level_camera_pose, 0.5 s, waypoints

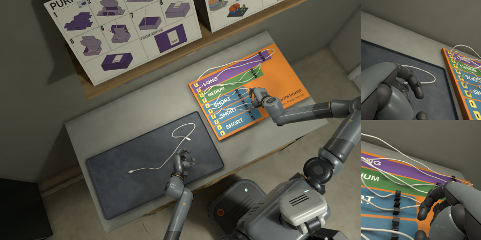R 302 1433 535, -20 98 0, -1 0 100, 6, tips 17 30 107, 25 62 109, 6 44 75, -13 40 67. L -18 1425 243, 73 53 44, 61 -19 -77, 10, tips 17 -28 107, 26 -64 109, 6 -44 75, -13 -40 67. Base. Camera 1508, -5 96 29, 100 5 0
R576858384480598500499500600006t500500500i500500500m500500500r500500500 L495856311573553544561481423010t500500500i500500500m500500500r500500500 B500500500

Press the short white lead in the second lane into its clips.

R574865384480598500499500600006t500501500i500501500 L496856311573553544560481423010m500500499
